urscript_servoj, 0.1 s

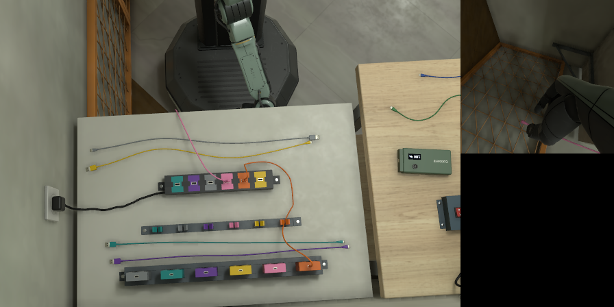R joints -20 -6 65 -74 -82 45, 373 -145 575, -33 -86 -39, 93 -36 0, 15, tips 20 32 149, 20 80 150, 8 52 89, -13 48 80. Torso joints 583. Base. Camera 803 -51 2269, -20 1 -98, 5 100 0
servoj([-0.3419, -0.1034, 1.1343, -1.2848, -1.4339, 0.7780])
rq_move(223)
set_thumb([0.020, 0.032, 0.149])
set_index([0.020, 0.080, 0.150])
set_middle([0.008, 0.052, 0.089])
set_ring([-0.013, 0.048, 0.080])
set_torso([0.583])
set_base([0.000, 0.000, 0.0000])

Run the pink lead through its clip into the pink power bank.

servoj([-0.3186, -0.0502, 1.0604, -1.2708, -1.4710, 0.8070])
set_ring([-0.013, 0.049, 0.079])
set_base([0.000, 0.000, -0.0003])
